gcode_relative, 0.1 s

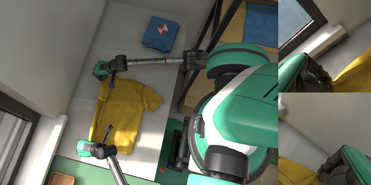R 540 -203 117, 4 0 -100, 100 2 4, 0, tips 15 42 124, 22 52 126, 4 49 126, -13 47 122, -28 49 109. L 522 138 66, 14 0 -99, -99 -2 -14, 0, tips 15 -37 125, 22 -52 126, 6 -51 126, -13 -47 122, -27 -49 110. Base. Camera 247 195 1199, 8 -32 -94, -97 -24 0

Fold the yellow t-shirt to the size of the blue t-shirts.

T1 G91 G1 X-8.2 Y-0.7 Z-2.8 A0.1 B-1.1 C0.2 S0.0
T2 G91 G1 X-4.7 Y-0.1 Z-1.8 A0.0 B-1.1 C0.5 S0.0
